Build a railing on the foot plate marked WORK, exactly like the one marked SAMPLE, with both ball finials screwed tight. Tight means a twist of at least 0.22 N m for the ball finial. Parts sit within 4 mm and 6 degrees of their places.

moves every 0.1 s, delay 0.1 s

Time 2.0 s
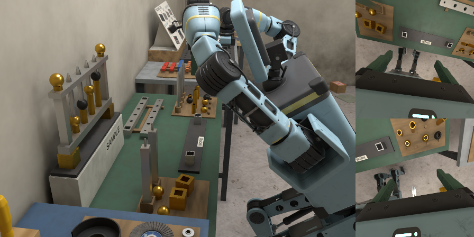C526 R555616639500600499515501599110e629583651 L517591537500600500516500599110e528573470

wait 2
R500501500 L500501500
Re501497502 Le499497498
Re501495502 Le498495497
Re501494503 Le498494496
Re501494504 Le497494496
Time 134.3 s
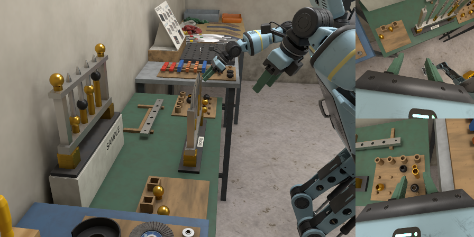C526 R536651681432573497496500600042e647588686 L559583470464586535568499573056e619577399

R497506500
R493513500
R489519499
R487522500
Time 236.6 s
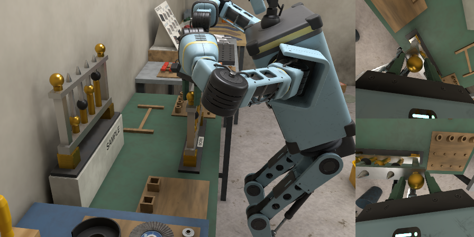C526 R525616602501600499469501595051e547556676 L513615519500600500427500568051e529577446

R500500500500453499500 L500500500500448500500
R500500500500453500500e497508501 L500499500500448500500
R500500500500453500500 L500500500500448500500
R500500500500453500500 L500500500500448500500
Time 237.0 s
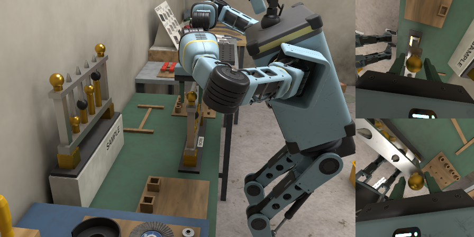C526 R525616602501600499414502551051e545560677 L513615519500600500400500496051e530574445

R500500500500453500500e497509500 L500500500500448500500e502495498
R500500500500452500500e499503500 L500500500500448500500
R500500500500452500500e499502499 L500500500500448500500
R500500500500453500500 L500500500500448500500
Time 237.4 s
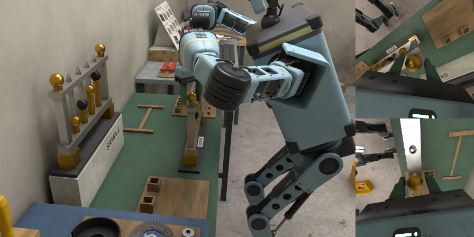C526 R525616602501600498402501481051e545563677 L513615519500600500433501426051e531572445

R500501500500453500500e497509500 L500500500500448500500
R500500500500452500500 L500500500500448500500
R500500500500452500500e497507500 L500500500500448500500e503492500
R500500500501453500500 L500500500500448500500
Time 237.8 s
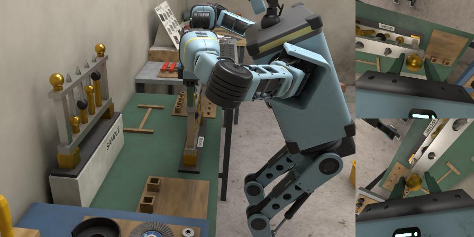C526 R525616602501600498439499421051e543567677 L513615519500600500505500400051e532570445

R500500500500464500500 L500500500500460500500
R500500500500483500500 L500500500500481499500
L500500500
R500500500500499500500 L500500500500500500500
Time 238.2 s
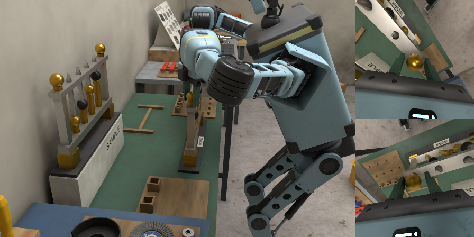C526 R525616602501600499476499403051e543569677 L513615519501600501550500413051e532569445

R500500500500500500460 L500500500500500500460
R500500500500501500460 L500500500500500500460
R500500500500500500460 L500500500500501500460
L500500500500501500463
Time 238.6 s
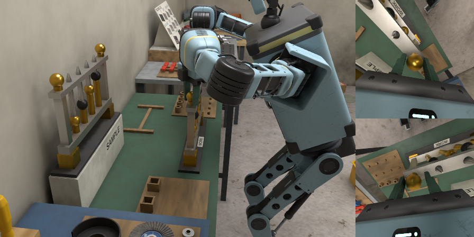C526 R525616602501600499476499403051e543569677 L512615519501600501550500413037e532569445

L500500500500500500500
R500500500500500500460
R500500499500500500463
hold
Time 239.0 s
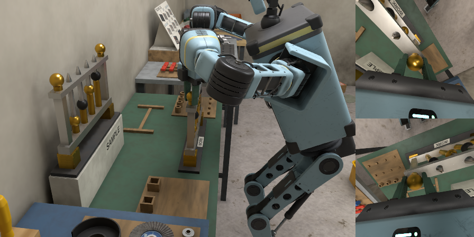C526 R525616602501600499477499403037e543569677 L512615519501600500550500413036e532569445

hold
hold
R500500499500520500500e502494501 L500500500500522500500
R500500499500540500500 L500500500500544500500
R500500499500547500500 L501500499500551500500e499504500
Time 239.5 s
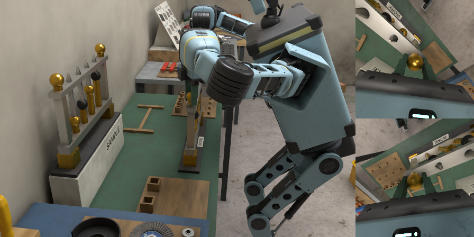C526 R525616602501600499442500418037e543567677 L512615519501600500510500400036e531570445

R500500500500547500500 L501500499500551500500
R500500500500547500500e503490499 L500501499500552500500
R500500500500547500500 L500500499500552500500
R500500500500547500500 L500501499500552500500
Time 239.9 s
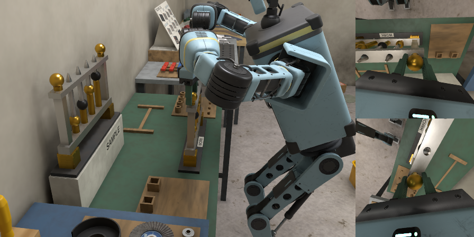C526 R525616602501600499405501468037e545563677 L513615519501600501444501417036e531572445

R500500500500547500500e503490498 L500501499500552501500e500503501
R500500499500547500500 L500501499500552500500
R500500499500547500500 L499501499500551500500
R500500499500547500500e504488499 L499501499500551500500e498504500
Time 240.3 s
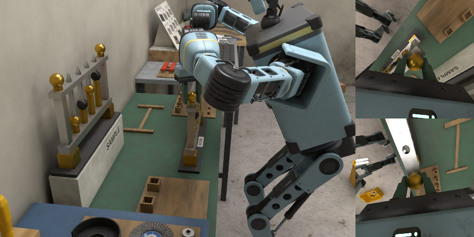C526 R525616602500600499407501538037e546559677 L513615519500600500402500481036e530574445

R500500499500547500500 L499501499500552500500
R501500499499547500500 L500501499500552500500
R501500499499547500500e505489499 L499501499500552500500e500504499
R500501499499546499500 L499501499500552500500
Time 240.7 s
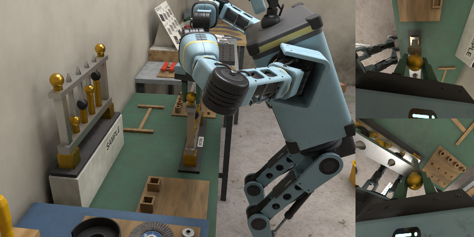C526 R525616602500600499455501589037e548554676 L513615519500600500417500556036e529576446

R500501499499547499500 L499501499500552500500
R500500499499547500500e505489498 L499501499500552500500
R500500499499547500500 L499501499500552500500
R500500499499547500500 L499501499500551500500e500502499
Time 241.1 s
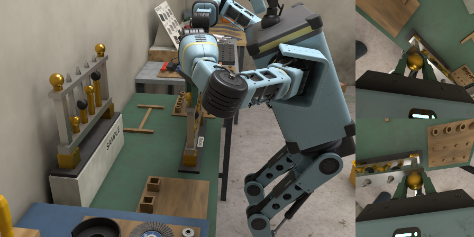C526 R525616602501600499524500597037e550549675 L513615519500600501481499598036e529579446

R500500499499547500500 L499501499500551500500
R500500499500547500500e506486495 L499501500500552500500
R499500499500546500500e503492497 L499501500500552500500
R499500499500547501500e500499499 L499501500500552500500
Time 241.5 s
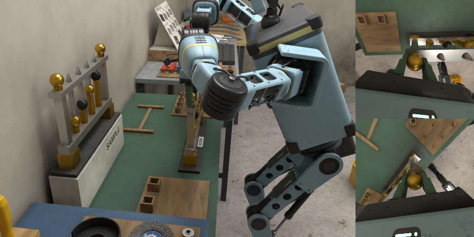C526 R525616602501600499581500558037e552545673 L513615519501600501556499583036e529580446

R500500499500544500500 L499501500500548501500
R500500499500527500500 L500501500500530501500
R500500499500509500500 L500500500500511500500
hold
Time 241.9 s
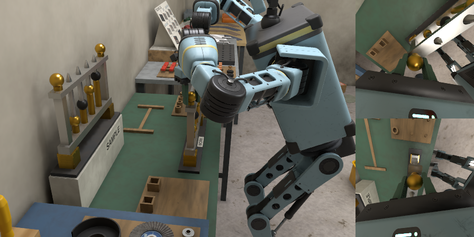C526 R525616602501600499598499519037e552544673 L513615519501600501587499549036e528582446

hold
R500500499500500500514 L500500500500500500514
hold
hold
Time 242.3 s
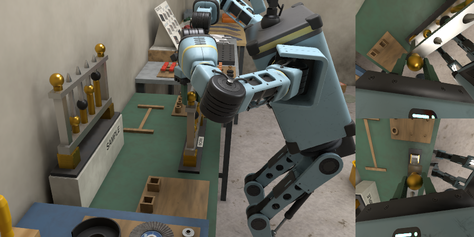C526 R525616602501600499598499519050e552544673 L513615519501600501587499549050e528582446

hold
R499500500500496500500 L500500500500496500500
R499500500500479500500 L500500500500478500500
R500500500500462500500e496510503 L500500500499458500500e502494500
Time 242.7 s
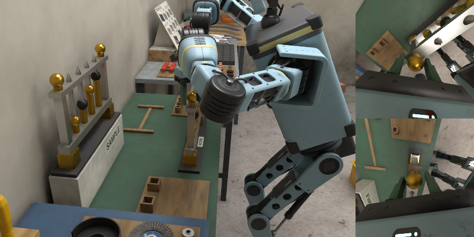C526 R525616602501600499595500532051e551545673 L513615519501600501580499560050e528581446

R500501500500454500500 L500500500499450500500
R500500500500452500500 L500500500500448500500
R500500500500453499500e495511503 L499500500500448500500e502495498
R500500500500453500500 L499500500500448500500
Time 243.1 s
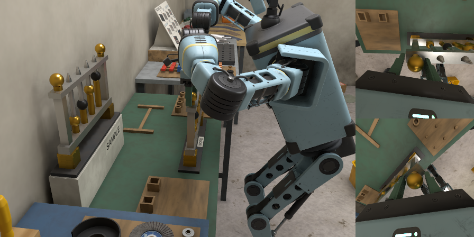C526 R525616602501600498551501586051e549550675 L513615519500600500514500599050e529579446

R500500500500452500500 L500500500500448500500
R500501500500452500500e496510502 L500501500500448500500e502495498
R499500500500453500500 L500500500500448500500
R500500500501453500500 L500500500500448500500
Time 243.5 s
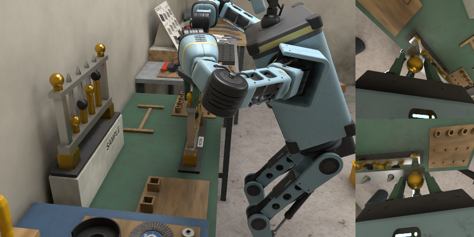C526 R525616602501600498481502598051e547555676 L513615519500600500440500580050e529577445

R500500500501452500500 L500500500500448500500
R500500500500452500500e497509501 L500500500500448500500e502494499
R500500500500453499500 L500500500500448500500
R501500500500453499500 L501500500500448500500
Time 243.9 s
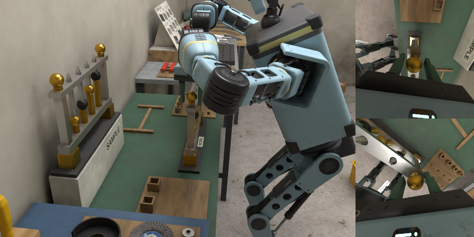C526 R525616602501600499421502561051e546560677 L513615519500600500401500513050e530575445

R500500500500452500500e497508501 L500500500500448500500e503495500
R500501500500452500500 L500500500500448500500
R500500500500453500500 L500499500500448500500
R500501500500453500500 L500501500500448500500e502494500
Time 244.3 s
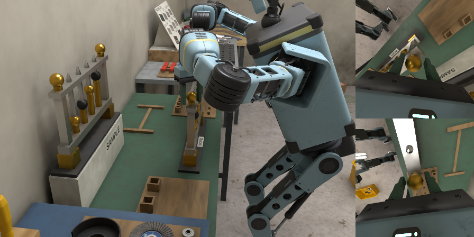C526 R525616602501600498400501493051e544564677 L513615519500600500421500439050e531573445

R499500500500452500500e498508501 L500500500500448500500
R500500500500452500500 L500499500500448500500
R500499500501453500500 L500499500500448500500
R500500500500453500500e498506499 L500500500500448500500e502493500
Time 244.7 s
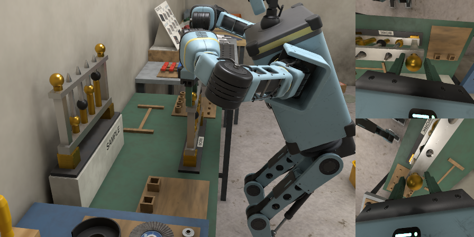C526 R525616602501600499430500429051e543569677 L513615519500600500488500401050e531571445

R500501500500452500500 L500501500500448500500
R500500500500455500500 L500500500500451500500
R500501500500473500500 L500500500500470499500
R500500500500491500500 L500500500500490500500
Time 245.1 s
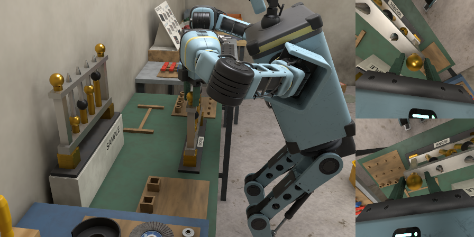C526 R525616602501600499482499402051e542572677 L513615519501600501551500414050e532570445

L500500500
R500500500500500500460 L500500500500500500460
R500500500500500500460 L500500500500500500460
R500500500500500500460 L500500500500500500460
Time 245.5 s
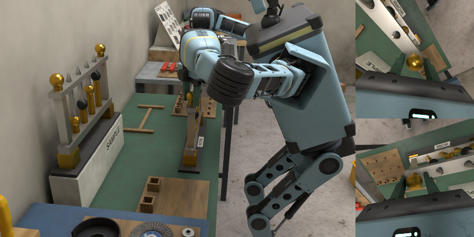C526 R525616602501600499483499401037e542572677 L513615519500600500552500415037e532570445

R500500499500500500490 L500500500500500500463
R500500499500500500490
R500500499500500500490
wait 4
R500500499500520500500e501494500 L500500500500522500500
R500500499500541500500 L500500500500544500500
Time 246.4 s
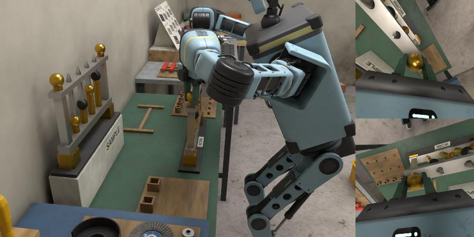C526 R525616602501600499472499404037e542571677 L513615519500600500541500409036e532570445

R500500499500548500500 L500500500500552500500e499504499
R500500499500548500500 L500500499500552500500
R500500500500547500500e503489499 L500500499500552500500
R500500500500547500500 L500500499500552500500
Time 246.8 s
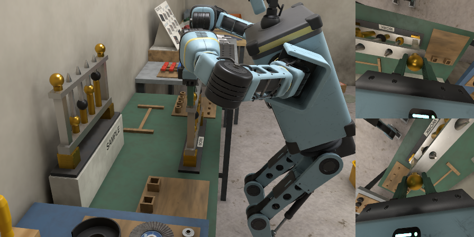C526 R525616602501600499415500447037e543567677 L513615519500600501464501407036e531572445

R500500500500548500500 L500500499500552500500e500502499
R500500500500548500500 L500500499500553500500
R500500500500547500500e503489498 L500500499500553500500
R500500499500547500500 L500500499500552500500
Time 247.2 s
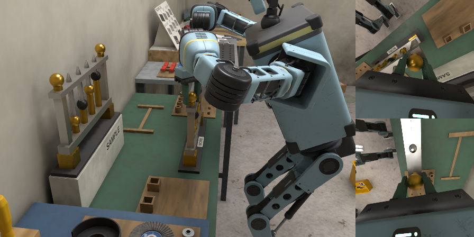C526 R525616602501600499401501516037e545563677 L513615519501600501408501461036e531574445

R501500499500548500500 L500500499500552500500
R501500499500548500500e504489500 L500500499500552500500e498503500
R500500499499547500500 L499500499500552500500
R500500499499547499500 L499500499500552500500
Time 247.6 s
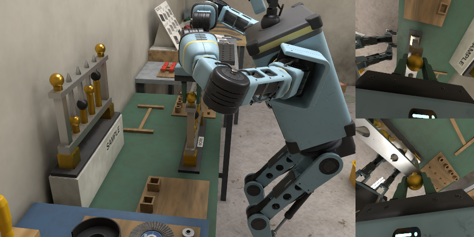C526 R525616602500600499436501577037e546558676 L513615519501600501407500538036e530576445

R500500499499548499500e504490499 L499500499500552500500
R500500499499548500500 L500500499500552501500e500501500
R500500499499547500500 L500500499500552501500
R500500499499547500500 L499500499500553500500
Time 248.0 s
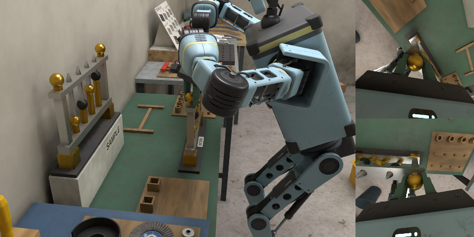C526 R525616602501600499503501600037e548554676 L513615519500600501461500592036e529577445

R500500499499548500500e505489498 L499500499500553500500
R500500499499548500500 L500500500500552500500
R500500499500548500500 L500500500500552500500e499502500
R500500499500547501500 L499500500500552500500
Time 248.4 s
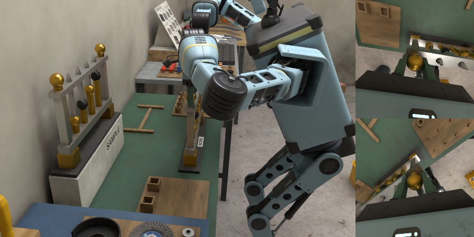C526 R525616602501600499569500572037e550549675 L513615519501600501539499592036e529580446

R500500499500547501500e506486496 L499500500500552500500
R500500499500544500500 L500500500500549501500
R500500499500528500500 L500500500500531501500
hold
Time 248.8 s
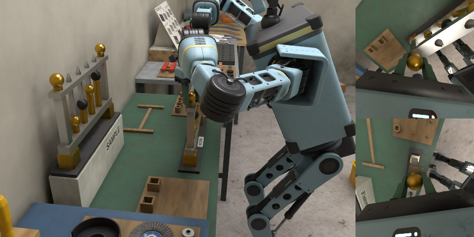C526 R525616602501600499598499521037e552545673 L513616519501600500587499549036e528582446

hold
L499500500500500500500
hold
L500500500
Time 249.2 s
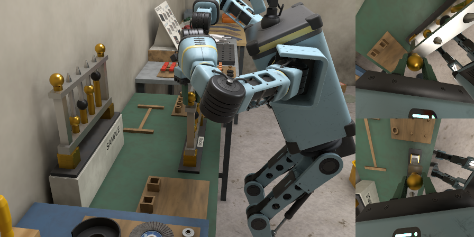C526 R525616602501600499598499520037e552544673 L513616519501600500588499548036e528582446

R500500499500500500514 L500500500500500500515
L500500500500500500514
hold
hold
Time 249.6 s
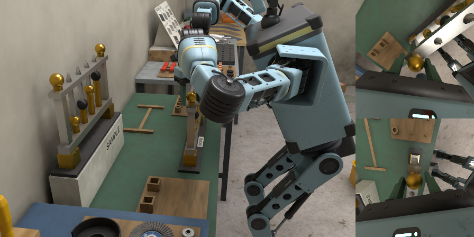C526 R525616602501600499598499520051e552544673 L513616519501600500588499548050e528582446

R500500500500496500500 L500500500500497500500
R500500500500479500500 L500500500500478500500
R500500500500462500500 L500500500500458500500e502495498
R500500500500454499500e495511503 L500500500500450500500
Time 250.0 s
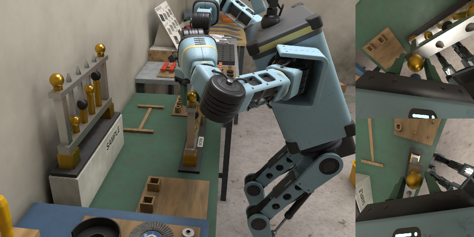C526 R525616602501600499588500548051e551547674 L513616519501600501568499574050e528581446

R500500500500453499500 L500500500500448500500
R499500500500453500500 L500500499500448500500
R499500500500452500500e496511503 L500500500500448500500e503494500
R500500500500452500500 L500500500500448499500
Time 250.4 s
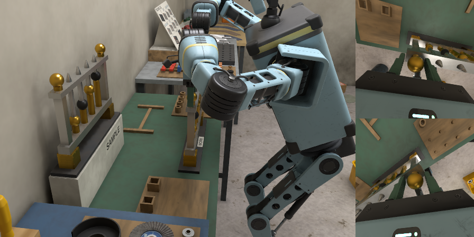C526 R525616602501600499534501594051e548552675 L513616519500600500496500600050e529579445

R500500500500453500500 L500500500500448499500
R500500500500453500500e496510502 L500500500500448500500
R500500500500452500500 L500500500500448500500
R500501500500452500500 L500500500500448500500e502495498
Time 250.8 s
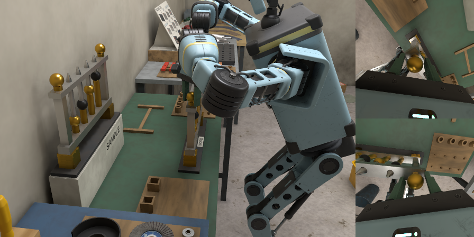C526 R525616602501600498463502593051e547557677 L513615519500600501426500567050e530577445

R500501500501452500500 L500500500500448500500
R500500500501453500500e497507500 L500500500500448500500
R500500500500453499500 L500500500500448499500e502494500
R500499500500452500500 L500500500500448499500
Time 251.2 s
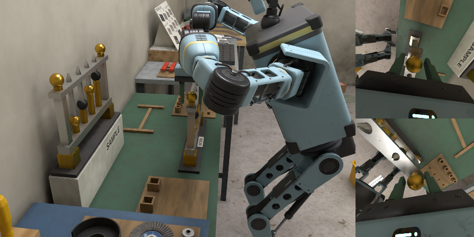C526 R525616602501600499411502545051e545561677 L513616519501600501400501494050e530575445

R500500500500452500500 L500500500500448500500
R500501500500453500500 L500501500499448500500e502494499
R500500500500453500500 L500499500500448500500
R500500500501452500500e498506501 L500499500500448500500
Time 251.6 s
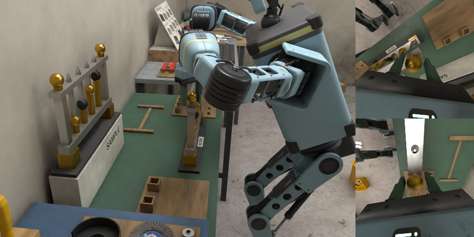C526 R525616602501600498403501475051e544566677 L513616519501600501434501425050e531573445

R500500500500452500500 L500500500500448500500
R500500500500453500500 L500500500500448500500
R500500500500453500500 L500500500500448500500e502494500
R500500500501452500500 L500500500500448499500
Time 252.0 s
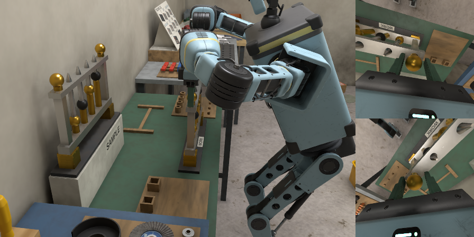C526 R525616602501600498444499417051e543570677 L513616519500600501507501400050e532571445

R500500500500456500500e498506499 L500500500500451499500
R500500500500473500500 L500500500500470500500
R500500500500490500500 L500500500499490500500
L500500500
